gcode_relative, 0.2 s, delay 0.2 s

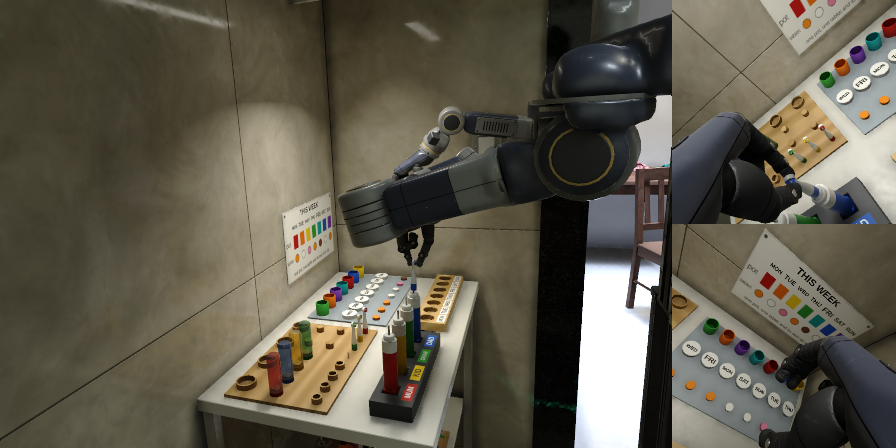R 441 -421 304, 0 0 -100, 100 -1 0, 50, tips 15 15 124, 23 79 125, 7 79 125, -10 40 66, -21 39 60. L 370 -143 222, 4 -1 -100, -100 8 -4, 0, tips 16 -36 124, 16 -55 126, 7 -45 63, -10 -43 56, -22 -42 51. Base. Camera 154 843 545, 36 -90 -23, -93 -36 -6

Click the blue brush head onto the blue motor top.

T1 G91 G1 X0.0 Y0.0 Z0.0 A0.0 B0.0 C0.0 S49.8
T2 M100 (thumb) -2.1 11.2 4.1
T2 M100 (index) -3.1 -11.0 4.5
